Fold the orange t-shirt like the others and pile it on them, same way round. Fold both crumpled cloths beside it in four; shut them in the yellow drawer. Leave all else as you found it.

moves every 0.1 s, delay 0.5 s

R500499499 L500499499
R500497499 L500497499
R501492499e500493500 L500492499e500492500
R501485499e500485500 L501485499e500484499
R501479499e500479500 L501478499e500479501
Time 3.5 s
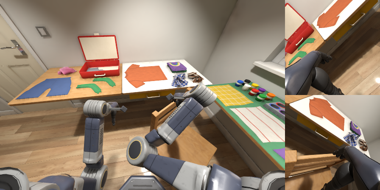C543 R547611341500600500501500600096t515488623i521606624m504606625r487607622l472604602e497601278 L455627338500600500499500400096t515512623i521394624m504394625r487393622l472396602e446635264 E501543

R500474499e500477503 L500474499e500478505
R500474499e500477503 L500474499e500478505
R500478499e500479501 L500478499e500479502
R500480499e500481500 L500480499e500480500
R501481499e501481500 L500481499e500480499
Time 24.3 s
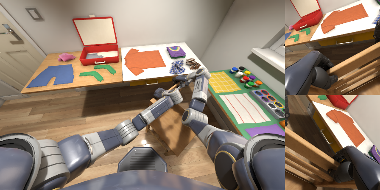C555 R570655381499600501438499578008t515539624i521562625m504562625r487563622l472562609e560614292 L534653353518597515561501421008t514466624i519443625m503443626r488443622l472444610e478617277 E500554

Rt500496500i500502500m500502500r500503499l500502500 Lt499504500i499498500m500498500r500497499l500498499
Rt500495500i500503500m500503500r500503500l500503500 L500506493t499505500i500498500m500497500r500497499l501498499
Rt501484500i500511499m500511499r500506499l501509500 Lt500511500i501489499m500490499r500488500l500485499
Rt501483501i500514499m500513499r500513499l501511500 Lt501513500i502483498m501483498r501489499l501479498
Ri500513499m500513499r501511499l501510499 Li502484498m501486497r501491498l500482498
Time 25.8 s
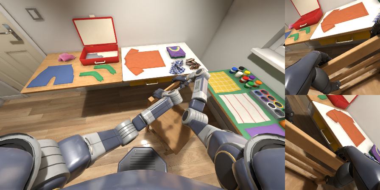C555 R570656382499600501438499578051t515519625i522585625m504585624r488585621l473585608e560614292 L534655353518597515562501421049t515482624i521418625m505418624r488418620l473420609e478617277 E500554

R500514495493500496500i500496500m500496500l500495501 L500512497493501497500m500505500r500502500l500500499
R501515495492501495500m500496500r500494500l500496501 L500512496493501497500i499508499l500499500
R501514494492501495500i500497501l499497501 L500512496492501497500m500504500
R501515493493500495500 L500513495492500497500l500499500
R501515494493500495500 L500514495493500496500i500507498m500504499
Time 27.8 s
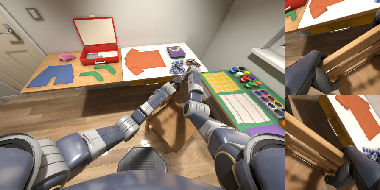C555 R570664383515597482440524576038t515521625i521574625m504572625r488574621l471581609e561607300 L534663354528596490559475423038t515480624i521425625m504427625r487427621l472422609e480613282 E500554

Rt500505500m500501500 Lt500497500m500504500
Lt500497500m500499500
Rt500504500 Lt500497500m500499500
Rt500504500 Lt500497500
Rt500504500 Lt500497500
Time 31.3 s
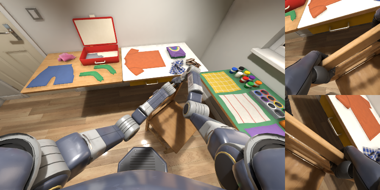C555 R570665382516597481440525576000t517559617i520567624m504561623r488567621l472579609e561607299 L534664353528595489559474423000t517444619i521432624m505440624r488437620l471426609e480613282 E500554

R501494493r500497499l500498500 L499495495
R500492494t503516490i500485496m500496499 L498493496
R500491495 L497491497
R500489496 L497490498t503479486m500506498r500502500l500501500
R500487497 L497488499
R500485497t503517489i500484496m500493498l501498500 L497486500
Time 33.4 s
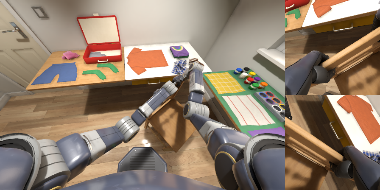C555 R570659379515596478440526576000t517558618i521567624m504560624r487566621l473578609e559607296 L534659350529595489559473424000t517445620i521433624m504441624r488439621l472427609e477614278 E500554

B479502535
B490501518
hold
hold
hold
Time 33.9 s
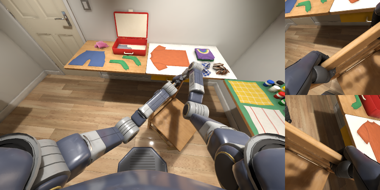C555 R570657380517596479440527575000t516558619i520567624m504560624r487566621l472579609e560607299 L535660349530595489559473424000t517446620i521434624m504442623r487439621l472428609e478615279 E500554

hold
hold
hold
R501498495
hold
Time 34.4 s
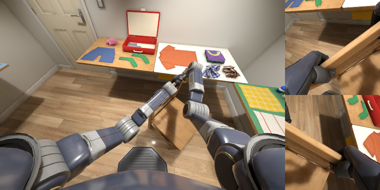C555 R570657380518596479439527575000t516558619i520567624m504560624r487566621l472579609e560607298 L535660350530595489559473424000t517446620i520434624m504442623r487439621l472429609e478614279 E500554

hold
R498493498500500500500 L498498498500500500500
R498493497 L498498497 B500501505
B500503516
B499506532
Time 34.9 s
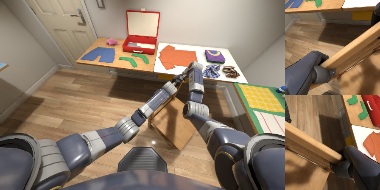C555 R569657380517596480440527575000t516558619i520567624m504560624r487566621l472579609e560607298 L535659350530595490558473424000t517446620i520434624m504442623r487439621l472429609e478614279 E500554

B498509547
B498511559
B498513566
B498514569
B498513568
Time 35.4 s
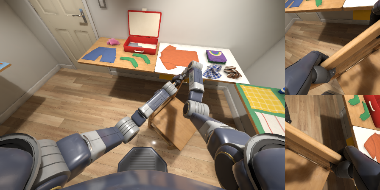C555 R569657380518596478439528574000t516558619i520567624m504560624r487566621l472579609e559606299 L535660349530595489558472423000t517445620i520434624m504443623r487440620l472429609e477614279 E500554

B498512563
B498510554
B498508542
B499505528
B500502513
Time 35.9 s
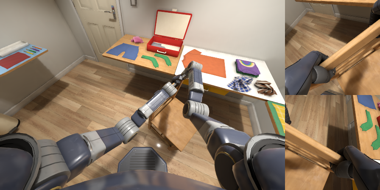C555 R569658380518596477439529574000t516557619i520567624m504560624r487566621l472579609e560606298 L535661349531594488558472424000t517445620i520434623m504443623r487440620l472429609e478615278 E500554

B502500507
B505500513
B509500526
B513501538
B516501548
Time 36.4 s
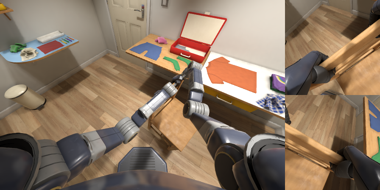C555 R569658380518596477439529574000t516557619i520567624m504561624r487566621l472579609e560606299 L536660349530595488558472424000t517445620i520434623m504443623r487440620l473429609e479615278 E500554

B519502557
B522502564
B524502570
Ll499502500 B525502574
B526502577
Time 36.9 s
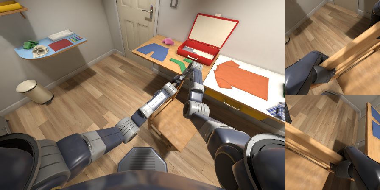C555 R569658380518596477439529574000t516557619i520567624m504560624r487566621l472578609e559607299 L535661349530595488558472423000t517445620i520434623m504443623r487440620l473429609e477615279 E500554

B526502577
Lt504477486l500503500 B526503576
B525503574
B523502570
Lm500505499l501503499 B521501563
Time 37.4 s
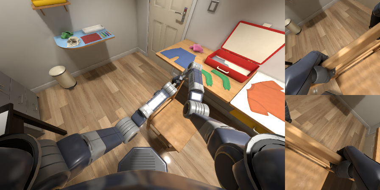C555 R569659379518596477439529574000t516557619i520567624m503561624r487566621l472579609e559606299 L535660349530595489558472424000t517445620i520434623m504443623r487440620l472429609e477615279 E500554

B519501555
B516501547
Li500513497m501505498 B513501538
Lt504477485l501502500 B509501527
Li500513496 B505500515
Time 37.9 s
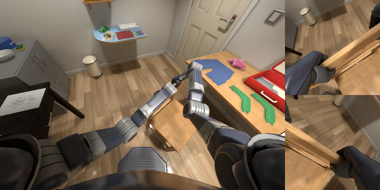C555 R569659379518596477439529574000t516557619i520567624m503561624r487567621l472579609e560606298 L535660349530595489558472424000t517445620i520434623m504443623r487440620l471430610e478615278 E500554

Lr500501500
Lt504476486
Lm500506497l501502500
hold
Lr500502500
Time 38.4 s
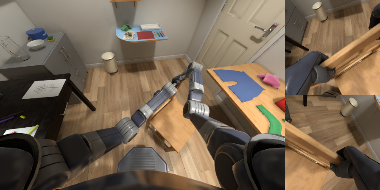C555 R569659379518596477439529574000t516557619i520567624m503561624r487567621l472579609e560606298 L535660349530595489558473423000t517445620i520434624m504443623r487441620l472431609e478615278 E500554

Li500514496
hold
hold
Lr501501500
hold
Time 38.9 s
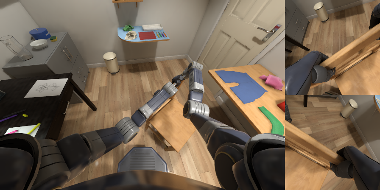C555 R569658380518596477439529574000t516557619i520567624m503561624r487567621l472579609e560606299 L535659350530595490558474423000t517444620i520434624m504443623r487440620l472430609e478615279 E500554

R498495498500500500500 L498500498500500500500
R497498499 L497502500
R496501499 L496505500i500515496r500503499
R496503498 L496506501t504479487i500516495l501503500
R497505498 L496508500
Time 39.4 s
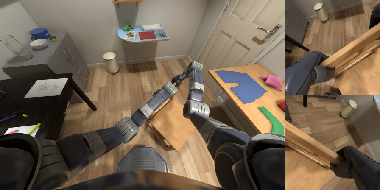C555 R569657380518596478439528574000t516557619i520567624m503561624r487567621l472579609e560606299 L535659350530595490558474423000t517443620i520434624m504443623r487440621l472430609e478614279 E500554

R497507497 L496510499
R497509496 L496511498
R498510495 L496513498i499517495
R498509494 L497514497m500504499
Lt502479486i499515496l500502500
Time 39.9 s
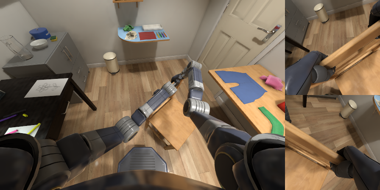C555 R569658382518596478439528575000t516558619i520567624m503561624r487567621l472579609e561604301 L535660352529595490558475423000t517442620i521433624m504444622r488441621l473431609e479614280 E500554

R501508491t504517489i500483495r501497500l501497500
R501508490m501494498 Lt502478486
Lr500502500
R502512488t502510494i500490498m501497499r500498499l500498500 Lt501487492i499509497m500502499r500501500
Rt500502499i500498500m500499500r499500500l500499500 Lt500498499i500502500m500501500r500500499l500501500
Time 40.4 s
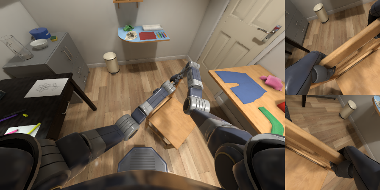C555 R567660385518596479439527575000t516559618i520567624m503560624r487566621l472579609e561602303 L534661355528595490557475422000t518442619i521434624m504446622r488442621l473432609e479613282 E500554

Rt500499500i500501500m499501500r500502500l500502500 Lt500502500i500499500m500499500r500498500l500499500
Rt500497500i499502500m499503500r500503500l501503500 Lt500503500i500498500m500497500r500497500l500497500
R502513488t500496501i499503500m500504500r500504500l501504500 Lt500504500i500497500m500496500r500496500l500496500
Rt499488502i500506500m500507500r500506500l501506500 Lt499512502i500494500m500493501r500493500l500495500
Rt499470505i500517500m500515501r500513501l501512499 Lt499526504i500485500m500487501r500486501l500489500
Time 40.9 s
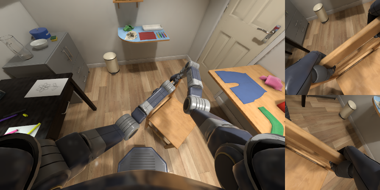C555 R567659386518596480439527575000t516559618i521567624m504559624r488566621l472578609e561602303 L534661355528595489557474422000t517441619i521433625m504446623r488442621l473432609e480612283 E500554

Rt499463505i501524500m500517501r500519501l501516496 Lt498536505i500478501m500478502r500480501l500483500
Rt500464504i500519500m501518501r500516501l501513496 Lt498536503i500480500m500482502r500483501l500483499
Rt500477501i500507500m501510500r500509500l501505498 Lt499525501i500490500m500484501r500488500l500492499
Rt500487500i500498500r500501499l501500500 Lt499514500i500499500r500494500l499498500
Ri500495500m500501500r500497499l502497501 Lt500506500i500504500l498499500
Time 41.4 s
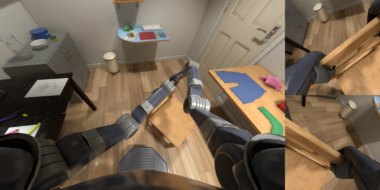C555 R567659386519596480439528574000t516554619i520572625m503564624r488570621l471583609e561601304 L534661355527596488557474422000t517446620i521428625m504441623r488438620l473428610e480612283 E500554

Ri500494500l502496502 Li500506500
Ri500495500r500498500l502495502 Li500506500l500501500
Rl501495502 Li500505500l500503501
Rl501495502
L500514492l500501500
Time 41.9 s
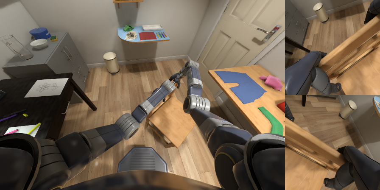C555 R567659387519596480439528574063t515511624i521593625m504585625r488589622l471598606e561601304 L534661355527596488557474422063t515489624i521406625m504416625r488415622l474411609e480612283 E500554

Ll500499500
Rl502499500 Ll500499500
Ll499500500
R503511485 L500506492
R503500485 L500496492l499499499
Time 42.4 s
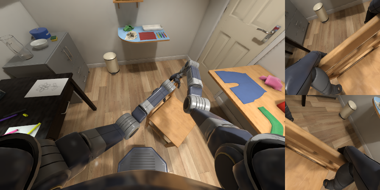C555 R567658387520596481439528574062t515509624i521586625m504585625r488586621l471590609e561601304 L534661355527596488557474422062t515492625i521414625m504415625r488414622l473411609e480612284 E500554

R503491487 L501485493l499497499
R503483490 L499476495l499497499
R502478492 L497472496
R501474494i500498500l500496501 L496472496
R500473495r500495500 L498473497
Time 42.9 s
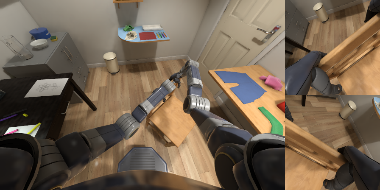C555 R567657387520596480439528574062t515509624i521586625m504585625r488586621l471588609e561601304 L534660355527595487558474423062t515492625i521415625m504415625r488414622l473414610e480612283 E500554

R501479494m500495500r500494500 L499474499
R503479495i500496501m500493500r500493500 L500474500
R503478495r500492500 L500474499
R503485494i501495500m500492499 L500482498
Rm500490499r500497500l500501500 L500491498l500499500
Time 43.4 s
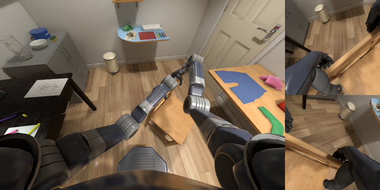C555 R567646385518596479439527574065t515509624i521588625m504590625r487590621l473588609e560601304 L533649353529595490558474423062t515492625i521415625m504415625r488414622l473414610e480612283 E500554

Ri500500499m500499500r500502500 Ll500501500
R499502497i500502500m500503500r500503500 Lr499501500
Lm501503500
Rm500502500 Lm501504500
Ll500503500
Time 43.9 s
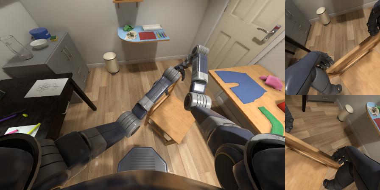C555 R567633384517596479439527575061t515508624i521585626m504585625r487583621l473588609e561598306 L533636354529595491558474423063t515492625i521414625m504413625r488413622l472410609e481609285 E500554

R500502497 Lm501505500l500503500
Lr499502500l499504500
Lm501505500l499504500
Lm500505500l499503500
Lm500505500l499501499
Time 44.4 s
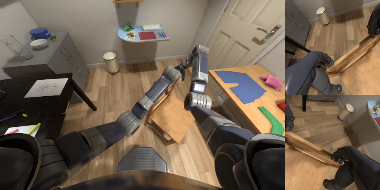C555 R567634384517596478439528574062t515509624i521585625m504585625r487585621l473589609e561598306 L533635354530595490558474423063t515492625i521415625m504412625r488413622l472409608e481609285 E500554

R499497496501501500500t500505500i500495500m500495500r500495500l500495500 L499499494500500500500t500496500i500505500m500502500r499505500l500499500
R500489489502504501500t500506500i500497500m500498500l500494500 L488490491501503501500m500501500r500505500
R501482482503506502500t501519498i499490499m500495499r500496500 L475482487502505503500t500496500m500499500
R501479478504508502500t500505500i500497500m500499500 L467479485502505504500t500497500m500502500
R499481477504508502500t501514498i500491499m500494499 L465481487502506504500t500492499i500504500m500505499l500501500
R500486478504508503500t500492501i500503501m500499501 L465486489502506504500t500491499i500504500
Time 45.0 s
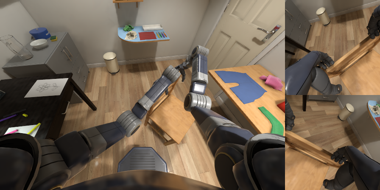C555 R567634383517596478440528575062t515509624i521585625m504585625r487585621l473588609e561598305 L533635354530595491558474423062t515492625i521415625m504413626r488415622l472410609e481609285 E500554

R501491479504508503500 L465491490501506504500t500499500i500501500m500501500l500507500
R501495479503507501500 L465495489501507503500t500505500i500498500m500501500l500507500
R500497477502507501500m500501500 L464497488502507503500l500505500
R499498476502507501500 L462499487502507503500l500500499
R499498477502507500500 L462499487502507503500t500501500
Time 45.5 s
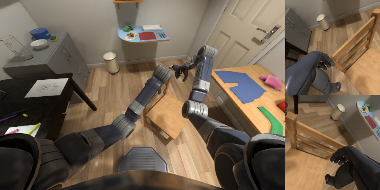C555 R568626375511598483449520583039t516523623i521575625m504579625r487581621l473583609e559607301 L518626349524597492550480416049t515484624i521421625m504418625r488419622l472411609e475615284 E500554

R499498477502507500500 L462499487502508503500
R500499476502507501500 L462499487502508503500
R500499476502507501500 L461499486502507502500
R500499476502507500500 L460499486502507502500
R500499476502507500500 L459499487502507503500
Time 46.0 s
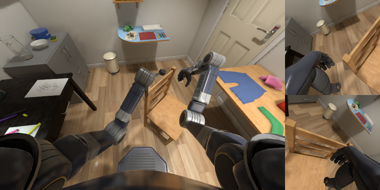C555 R568624363506599488461514591051t515514625i521580626m504580625r487581621l473583609e557616292 L498624343517598492540486409052t515487624i521420625m504419625r488419622l473418609e464622279 E500554

R499499475502507501500 L459499486501507503500
R499499475502507501500 L459499486501507503500
R500499475502507501500 L458500486502507503500
R500499474502507501500 L457500485502507503500
R500499473502506501500 L456499485502507503500
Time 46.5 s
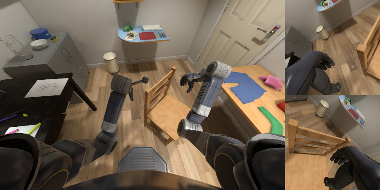C555 R568623350504600492474509596051t515514625i521580626m504580625r487581621l473583609e555623282 L477624336512599495527492404052t515487624i521420625m504419625r488419622l473417609e453629270 E500554

R500499473502506500500 L456499485502507503500
R500500474502507500500 L455500484502507503500
R500500473502507501500 L454500484502508503500
R500500475502506501500 L458500486502507503500
R500500485501504500500 L476500491
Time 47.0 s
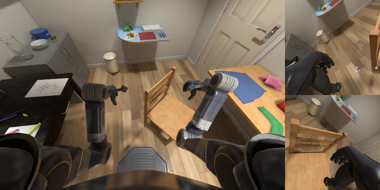C555 R568623337501600496487504599051t515514625i521580626m504580625r487581621l473583609e553629272 L453624329506600497514496401052t515487624i521420625m504419625r488419622l473417609e446632259 E500554

L493500496
R501500500
hold
hold
hold
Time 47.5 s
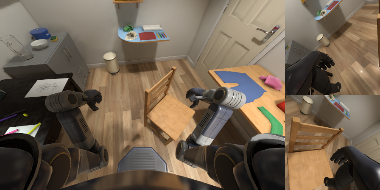C555 R569623324500600500498500600051t515514625i521580626m504580625r487581621l473583609e551633259 L430624321501600500502500400052t515487624i521420625m504419625r488419622l473417609e444634253 E500554

R500499499
hold
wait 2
B498497494
B496492484
L502499498 B493487473
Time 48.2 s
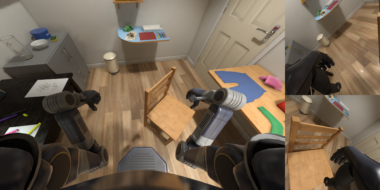C555 R569623324501600500499500600051t515514625i521580626m504580625r487581621l473583609e551633258 L430624321500600500502500400052t515487624i521420625m504419625r488419622l473417609e444634253 E500554

B489482463
R503500499 B486477453
B484473445
B482470438
R501500499 B480468432
B478466427
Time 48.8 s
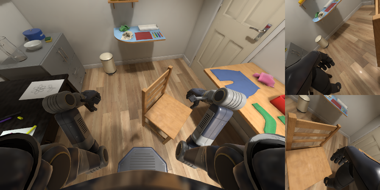C555 R569623323501600500499500600051t515514625i521580626m504580625r487581621l473583609e552633258 L430624321501600500502500400052t515487624i521420625m504419625r488419622l473417609e445634252 E500554

B477464424
B476463422
B476463421
B477463422
B478464425
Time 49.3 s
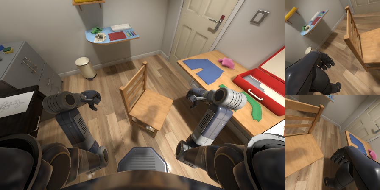C555 R569623324501600500499500600051t515514625i521580626m504580625r487581621l473583609e554633255 L430624321500600500502500400052t515487624i521420625m504419625r488419622l473417609e447634253 E500554

B479466430
B480469435
B482472441
B485476448
B488480458
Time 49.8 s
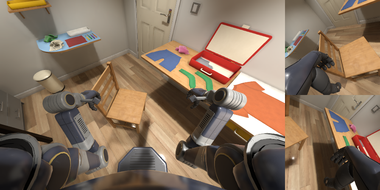C555 R569623324500600500499500600051t515514625i521580626m504580625r487581621l473583609e550633258 L430624321500600500502500400052t515487624i521420625m504419625r488419622l473417609e444634253 E500554

B491484468
B494489478
B497494488
B501497495
B507495494
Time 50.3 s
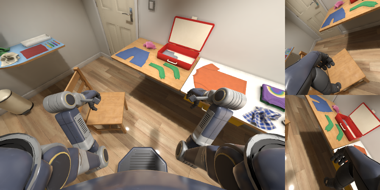C555 R569623324500600500499500600051t515514625i521580626m504580625r487581621l473583609e550633259 L430624321500600500502500400052t515487624i521420625m504419625r488419622l473417609e443634253 E500554

L499500500 B514489487
B522482479
B529476472
B534471466
B539466461
